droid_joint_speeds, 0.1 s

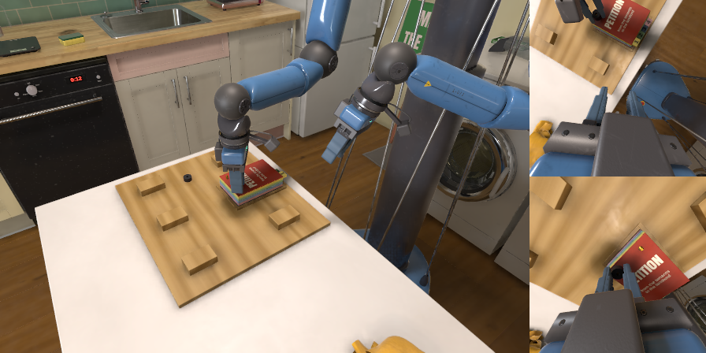R joints -15 7 89 0 -97 53, 470 -113 67, 0 0 -100, -62 -79 0, 22. L joints -40 -23 135 0 -89 -33, 300 31 174, 30 -26 -92, -92 -33 -21, 37. Torso joints 781. Base. Camera 789 473 612, -44 -65 -62, -82 57 -1

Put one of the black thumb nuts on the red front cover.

[-0.01, 0.02, -0.03, -0.02, -0.03, 2.26, 1.00, 0.00, 0.00, 0.00, 0.00, 0.00, 0.00, 0.61, 0.000, 0.000, 0.000, 0.00]
